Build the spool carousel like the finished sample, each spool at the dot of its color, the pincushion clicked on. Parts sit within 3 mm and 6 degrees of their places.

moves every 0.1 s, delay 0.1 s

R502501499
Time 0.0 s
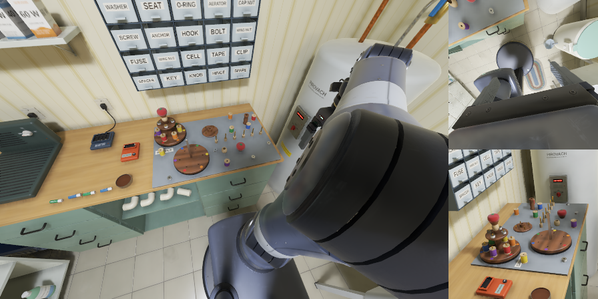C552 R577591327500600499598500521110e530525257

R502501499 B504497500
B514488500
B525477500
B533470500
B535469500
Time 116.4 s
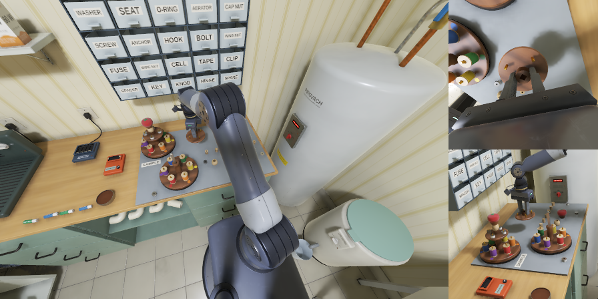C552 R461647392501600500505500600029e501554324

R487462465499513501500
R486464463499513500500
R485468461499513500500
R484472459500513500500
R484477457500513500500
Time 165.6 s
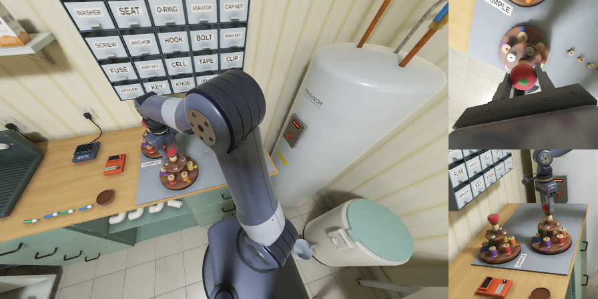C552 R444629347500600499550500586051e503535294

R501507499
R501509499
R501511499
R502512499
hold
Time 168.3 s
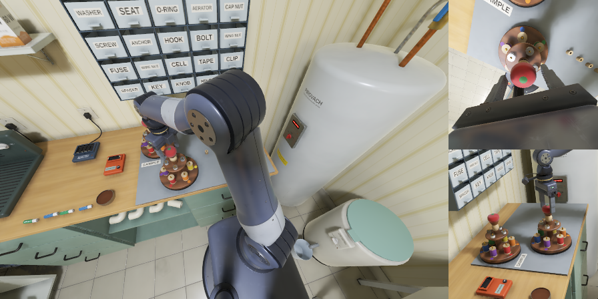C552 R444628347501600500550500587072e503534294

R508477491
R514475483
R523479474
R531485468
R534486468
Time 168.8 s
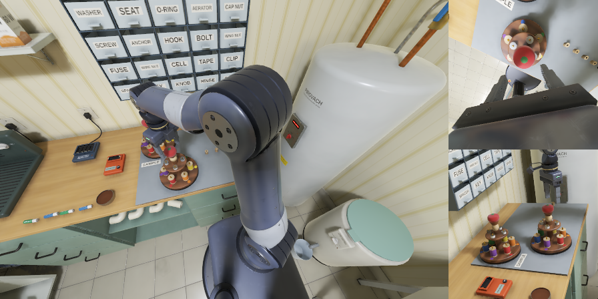C552 R449617341501600500550500587072e511530286

R530486471
R522491478
R515496485
R508500493
R504500497
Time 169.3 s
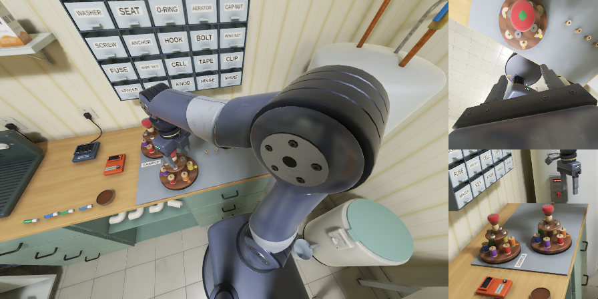C552 R462612328500600500550500587072e525525274

hold
hold
hold
hold
hold
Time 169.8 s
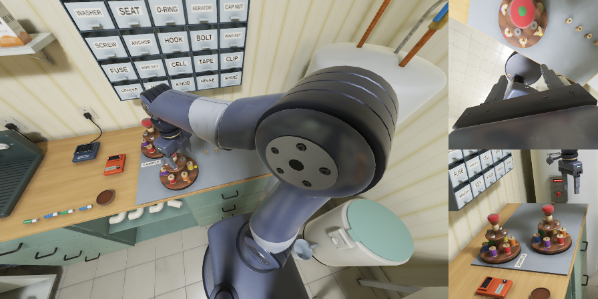C552 R462612328501600500550500587072e525525274

hold
hold
hold
hold
hold
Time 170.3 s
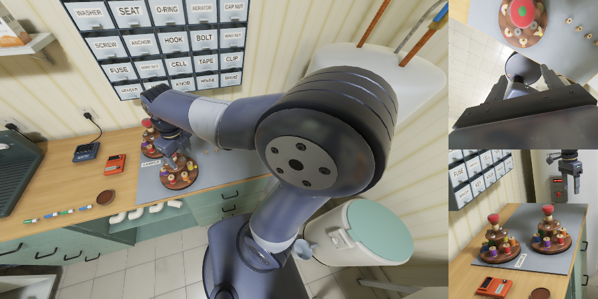C552 R462612328501600500550500587072e525525274

done
